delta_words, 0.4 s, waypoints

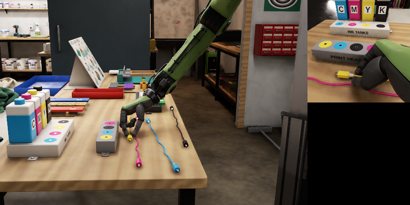R -76 373 1071, -6 82 -56, -100 -4 4, 1, tips 16 35 124, 16 59 126, 6 44 74, -10 40 66. Base. Camera 388, 0 24 97, 100 -1 0

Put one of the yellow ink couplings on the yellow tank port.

R right 1 tipaway 0 open 22t498483500i499510499m500499499r500500500 B500500500
